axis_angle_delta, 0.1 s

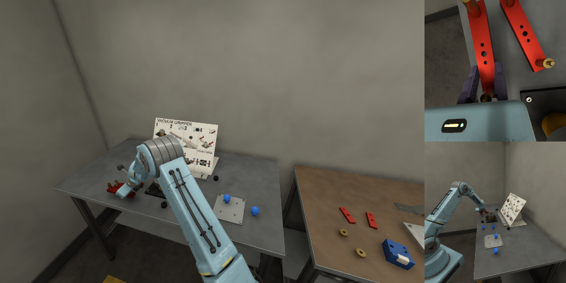R 734 97 51, 50 36 -79, 58 -81 0, 27. Base. Camera 11 129 664, 68 -54 -50, -62 -79 0

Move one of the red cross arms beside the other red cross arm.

position: -0.3 0.1 -2.3; rotation: 0.74 -0.67 0.09 0.6; gripper: 0.0
